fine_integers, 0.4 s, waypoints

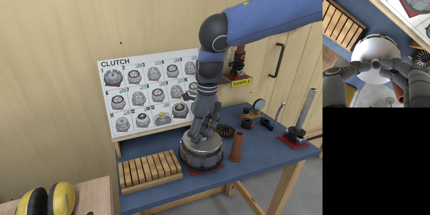R 851 -88 115, 1 3 -100, 43 -90 -2, 20, tips 0 -24 159, 15 20 161, -15 19 160. Base. Camera 438 233 535, 80 -33 -50, -41 -91 -6
85094,-8754,11522,-30435,-6812,-283,2046,0,-2373,15928,1517,1990,16056,-1517,1855,16035,0,0,0

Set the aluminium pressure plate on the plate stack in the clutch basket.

85269,-8674,8864,-30424,-6798,-393,549,0,-1081,15202,1517,896,15543,-1517,871,15529,3,-3,1
